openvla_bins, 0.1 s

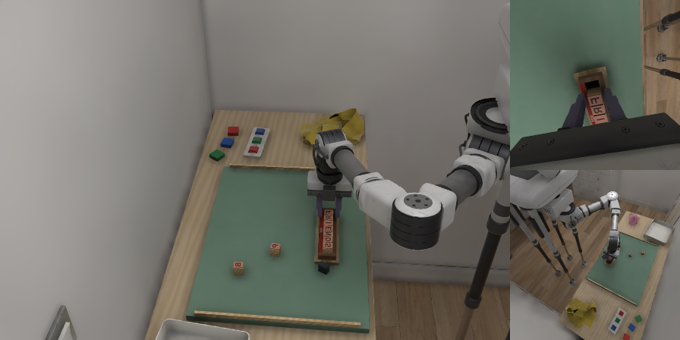R 195 111 1568, 5 78 62, 99 4 -12, 35. Base. Camera 1980, -4 -78 -62

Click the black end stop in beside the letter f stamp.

128 125 121 128 131 130 81 128 128 128
